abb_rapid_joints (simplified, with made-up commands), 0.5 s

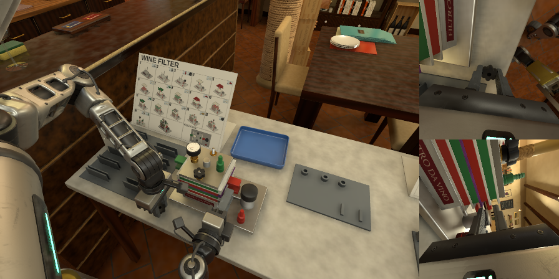R joints 6 9 -57 93 -84 -26 4, 433 88 98, 86 51 0, 0 0 100, 21. L joints 66 58 -110 127 53 -68 19, 273 214 16, 0 1 -100, -86 -51 0, 29. Torso joints 472. Base. Camera 192 -179 662, 40 59 -70, 82 -57 -1
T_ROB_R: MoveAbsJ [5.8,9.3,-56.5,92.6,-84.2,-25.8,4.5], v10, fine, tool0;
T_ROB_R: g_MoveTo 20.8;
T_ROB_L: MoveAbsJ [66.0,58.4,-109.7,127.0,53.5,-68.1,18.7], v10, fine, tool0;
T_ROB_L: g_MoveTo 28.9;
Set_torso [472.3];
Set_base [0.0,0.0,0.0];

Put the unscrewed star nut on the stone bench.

T_ROB_L: MoveAbsJ [65.1,58.0,-109.9,126.1,52.5,-67.4,18.9], v20, fine, tool0;
T_ROB_L: g_MoveTo 41.9;
Set_base [0.1,0.0,0.0];
